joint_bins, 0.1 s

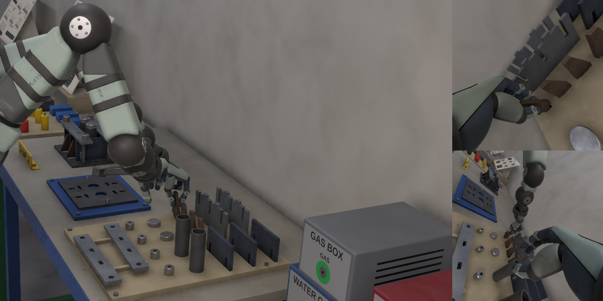R joints 144 8 -33 130 -69 1 -71, 438 -181 1043, 22 27 -94, 59 73 35, 30, tips 13 18 105, 20 61 105, 5 60 105, -8 34 56. L joints 114 -4 37 83 37 8 0, 598 32 909, 0 0 -100, -100 -1 0, 3, tips 13 -32 104, 20 -48 105, 5 -48 105, -8 -34 51. Torso joints 761. Base. Camera -120 -1508 1645, 46 83 -33, 88 -46 7

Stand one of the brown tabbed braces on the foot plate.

128 127 128 128 128 128 128 95 128 128 128 128 128 128 128 128 128 128 128 128 139 147 127 149 115 133 108 0 128 128 128 128 128 128 128 128 128 128 128 127 128 128 128 128
